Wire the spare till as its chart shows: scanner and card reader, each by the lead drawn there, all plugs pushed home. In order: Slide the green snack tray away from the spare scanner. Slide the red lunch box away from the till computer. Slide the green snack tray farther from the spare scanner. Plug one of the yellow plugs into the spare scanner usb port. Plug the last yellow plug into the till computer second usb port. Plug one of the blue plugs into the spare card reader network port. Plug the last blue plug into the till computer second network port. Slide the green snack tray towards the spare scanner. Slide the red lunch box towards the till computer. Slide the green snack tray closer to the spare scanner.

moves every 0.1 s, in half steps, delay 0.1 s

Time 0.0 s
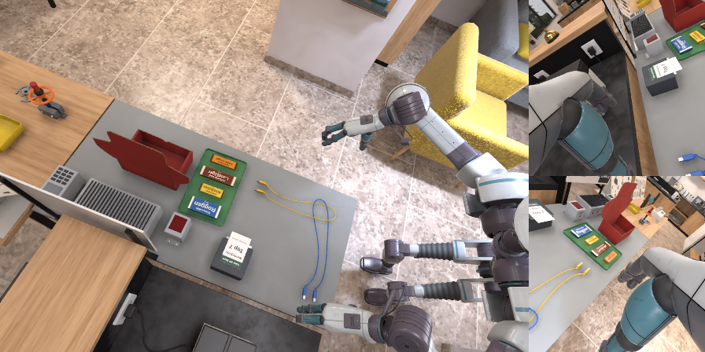C564 R620732392500600500400500508119t521486652i530630654m506630655e709745460 L592735249501600500600499493119t522514652i530370654m506370654e674737165

hold
E492500
E470502
E439503
E405505
E375507
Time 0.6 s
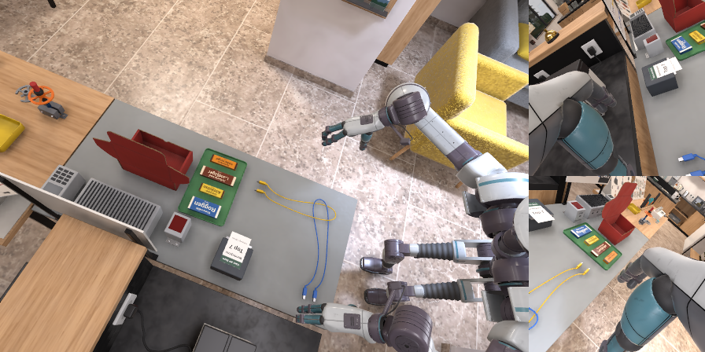C564 R620732392500600500400500508119t521486652i530630654m506630655e709745460 L592735249501600500600499493119t522514652i530370654m506370654e674737165

E354508
E344509
E347508
E360508
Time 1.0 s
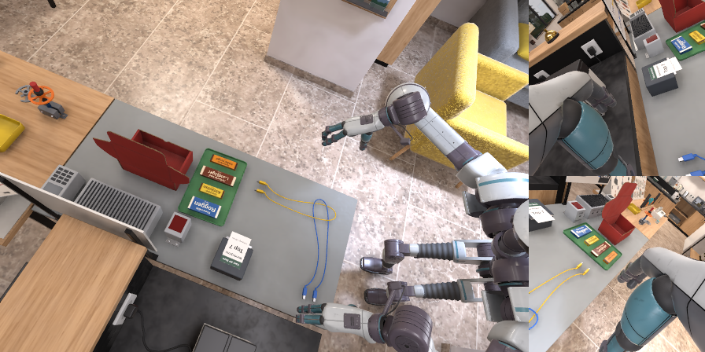C564 R620732392500600500400500508119t521486652i530630654m506630655e709745460 L592735249501600500600499493119t522514652i530370654m506370654e674737165

E385506
E418504
hold
hold
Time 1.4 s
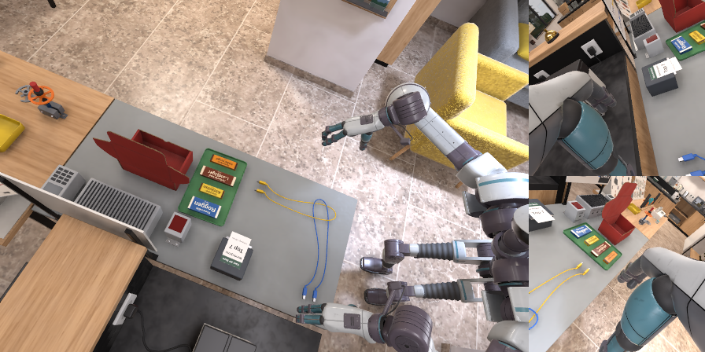C564 R620732392500600500400500508119t521486652i530630654m506630655e709745460 L592735249501600500600499493119t522514652i530370654m506370654e674737165

hold
hold
hold
hold
hold
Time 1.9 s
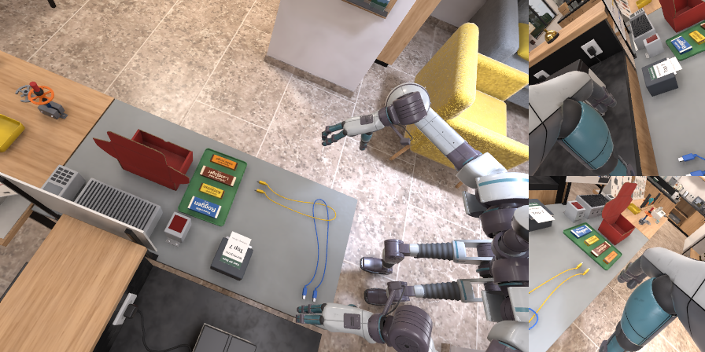C564 R620732392500600500400500508119t521486652i530630654m506630655e709745460 L592735249501600500600499493119t522514652i530370654m506370654e674737165

R500498500 L500498500
R500492500e502490501 L500492500e496502505
R500482500e506476502 L500482500e495502511
R502470501e508464502 L502470501e494496513
R502462501e508458502 L502462501e496484513
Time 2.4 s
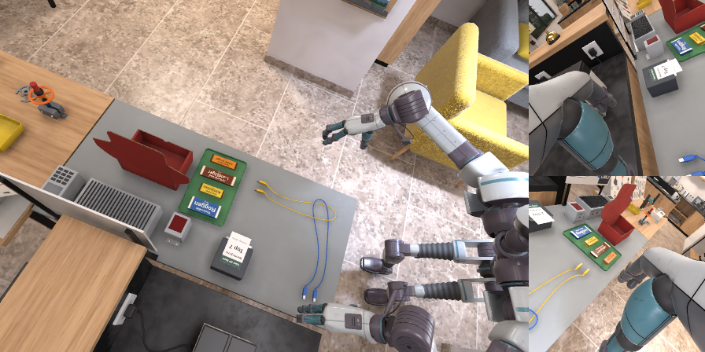C564 R620729392500600500400500508119t521486652i530630654m506630655e709743460 L591732249500600500600500493119t522514652i530370654m506370654e673737167

R502456501e508452500 L502454501e497474512
R500446500499500502500e506444500 L500448500e496468513
R500440500e502442499 L500440500499500502500e493466517
R500442500e501446498 L500444500e494466515
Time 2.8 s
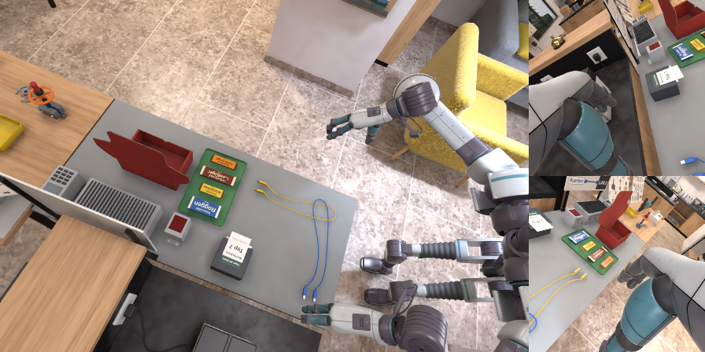C564 R620719392499600500400499508119t521486652i530630654m506630655e711733460 L592722249500600500600500493119t522514652i530370654m506370654e673733169

R500454500e502454499 L500452500e497466510
R500462500e504460499 L500464500e500468508
R500460500e504456499 L500458500e500466508
R500458500e506454500 L500456500e500464508
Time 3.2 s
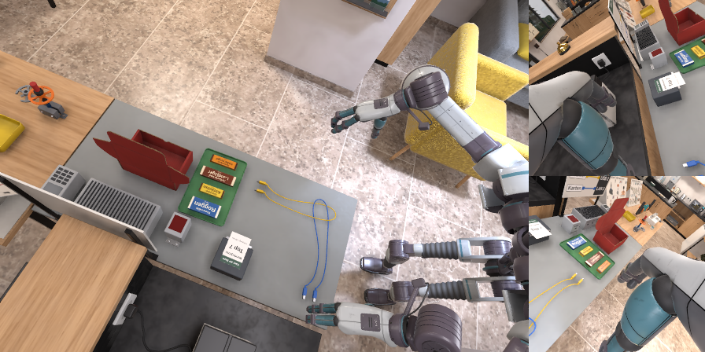C564 R620710392499600500400499508119t521486652i530630654m506630655e711723460 L592712249500600500600500493119t522514652i530370654m506370654e672726172

R502454501e504452499 L500454500e500462508
R502456501e504454499 L500456500e500462506
R501460498e504458499 L500460500e502464507
R500458500e506454500 L502458501e502464507
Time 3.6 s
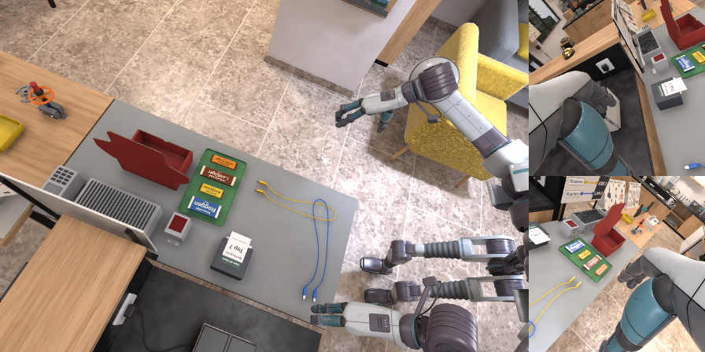C564 R621701392499600500400499508119t521486652i530630654m506630655e712713459 L592703249500600500600500493119t522514652i530370654m506370654e672718173

R500454500e506452500 L500456500e502460507
R500456500e506454500 L500456500e502460507
R500460500e509456498 L500458500e505462505
R500454500501500502500e511450499 L502454501e507458506
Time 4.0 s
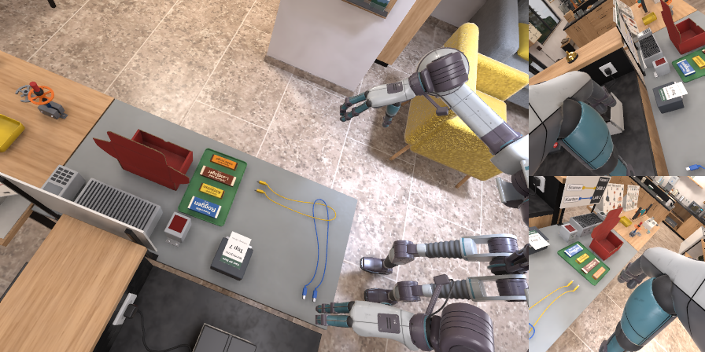C564 R621692392499600500400499508119t521486652i530630654m506630655e713704459 L592694249500600500600500493119t522514652i530370654m506370654e672710174

R502448501e511444499 L502448501499500502500e507454506
R502454499e511446499 L502454501e509456507
R502454501e513446498 L502454501e509456507
R500456500e515446498 L500456500e510456507
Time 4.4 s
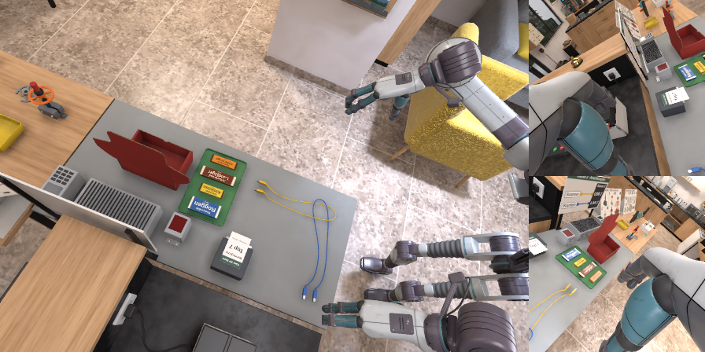C564 R621682392498600501400498508119t521486652i530630654m506630655e715693459 L592684249499600500600501493119t522514652i530370654m506370654e674701176

R500454500e515444498 L500452500e510454507
R500460500e516448496 L500460500e512458508
R500458500e518448497 L500460500e514458508
R500460500e518448495 L500462500e516460511
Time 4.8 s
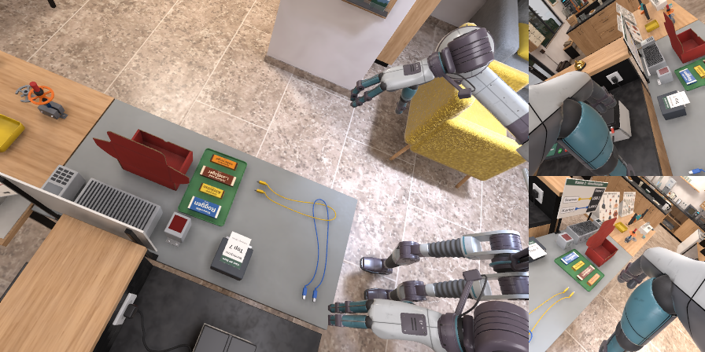C564 R621673392498600501400498508119t521486652i530630654m506630655e718682458 L592675249499600500600501493119t522514652i530370654m506370654e676692178

R500466500e521450493 L498466499e518462511
R498480499499500498500e524454495 L498480501e522466510
Re518468495 L496494501501500498500e518482511
R496504501 L496506501e507500512
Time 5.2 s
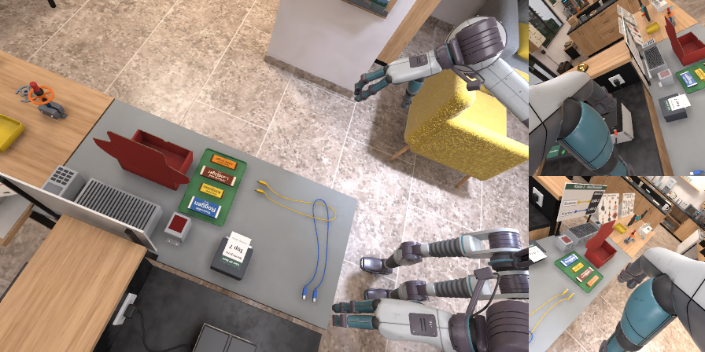C564 R621667392499600500400499508119t521486652i530630654m506630655e721672457 L592669249499600500600501493119t522514652i530370654m506370654e679684180

R496514501501500498500 L496514499499500498500e498512508
R496502501
hold
hold
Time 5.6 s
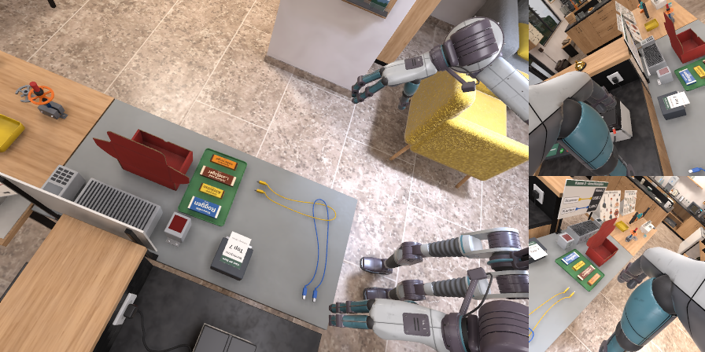C564 R620669392500600500400500508119t521486652i530630654m506630655e722671456 L591671249501600500600499493119t522514652i530370654m506370654e680685181

hold
B500499501
B500496502
B500493504
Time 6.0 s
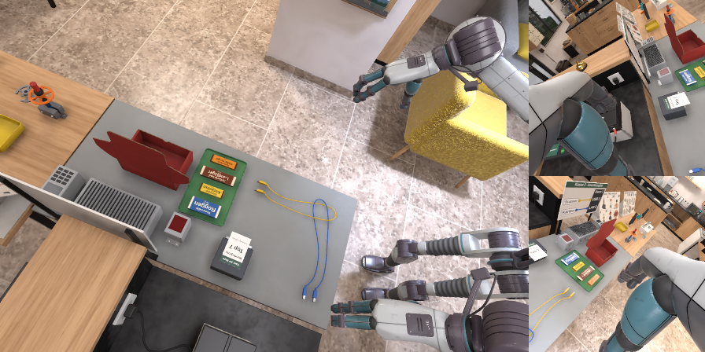C564 R620668392500600500400500507119t521486652i530630654m506630655e722670456 L592671249500600500600500493119t522514652i530370654m506370654e680685181

L499498504 B501489506
B501485508
B501482510
B501479512
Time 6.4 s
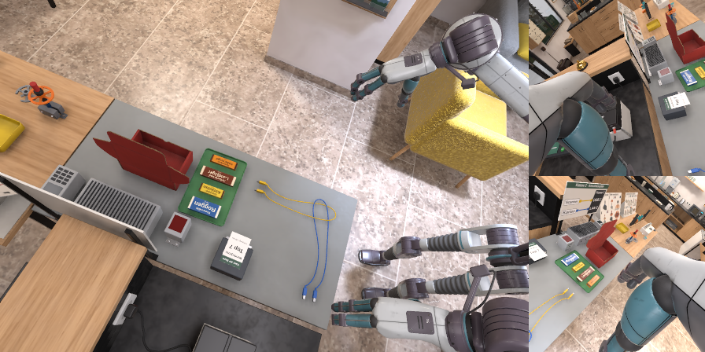C564 R618668394500600500400500506119t521486652i530630654m506630655e720670459 L593671250501600500600499494119t522514652i530370654m506370654e682685184

B502476514
B502473516
B502470517
B502468518
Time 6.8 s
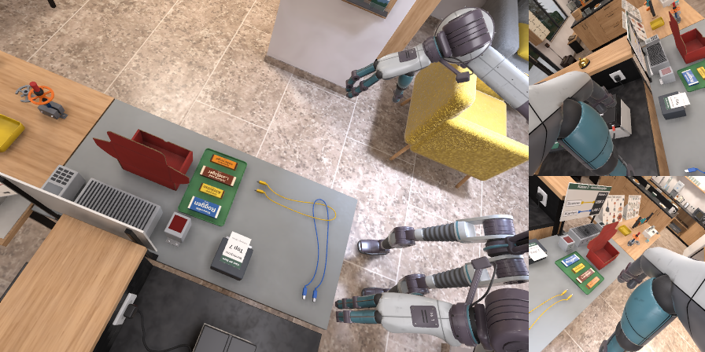C564 R615668397500600500400500502119t521486652i530630654m506630655e714670466 L595671252500600500600500499119t522514652i530370654m506370654e687685189

B502466520
B502464521
B502462522
B503461522
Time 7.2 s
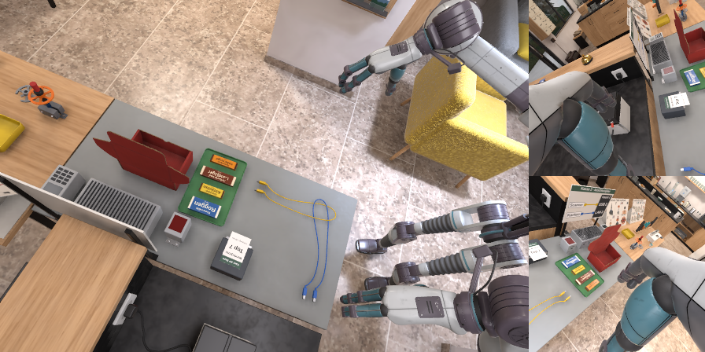C564 R610668401500600500400500496119t521486652i530630654m506630655e705670476 L598671256500600500600500504119t522514652i530370654m506370654e693685198

B503460523
B503459524
B503458524
B503458524
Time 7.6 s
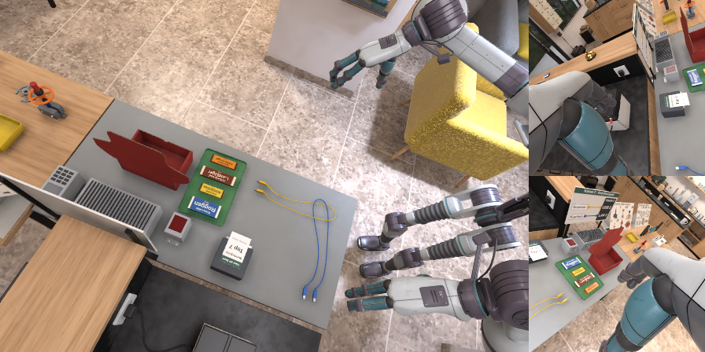C564 R603668406500600500401500489119t521486652i530630654m506630655e694670487 L602671260500600500599500511119t522514652i530370654m506370654e700685208

B503459523
B503459523
B503460523
B503461523
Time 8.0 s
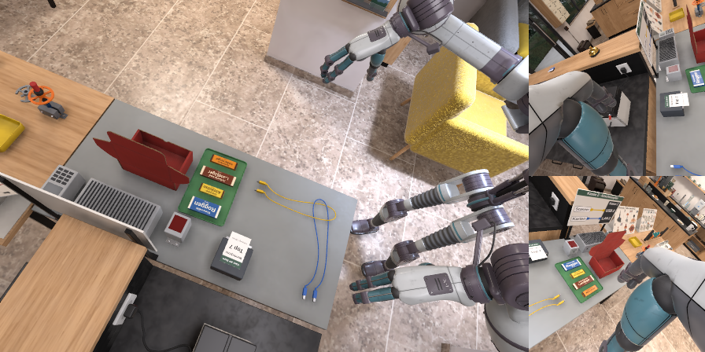C564 R597668411500600500402500483119t521486652i530630654m506630655e681670497 L605670265500600500598500518119t522514652i530370654m506370654e707685220

B502463522
B502465520
B502467519
B502469518
